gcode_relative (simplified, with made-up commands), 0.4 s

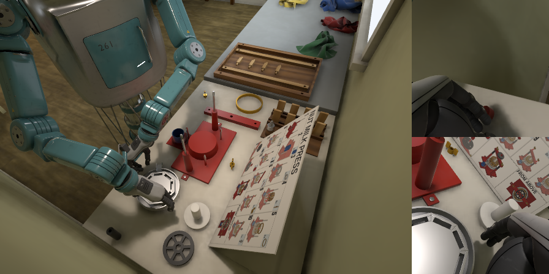R 522 -211 839, -18 -12 -97, 81 54 -22, 96, tips 15 -12 123, 21 106 124, 4 106 125. L 377 -161 825, 7 0 -100, 16 99 1, 13, tips 15 -33 125, 21 -60 126, 4 -61 125. Base. Camera 862 -243 1482, -49 39 -78, 68 73 -6

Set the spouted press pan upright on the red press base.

T1 G91 G1 X-1.5 Y0.5 Z-20.6 A0.0 B0.0 C0.5 S96.0
T2 G91 G1 X1.3 Y-1.3 Z-21.0 A0.0 B0.0 C0.5 S0.0
T2 M100 (thumb) 0.1 -6.6 0.1
T2 M100 (index) 0.0 7.9 0.2
T2 M100 (middle) 0.0 6.7 0.1
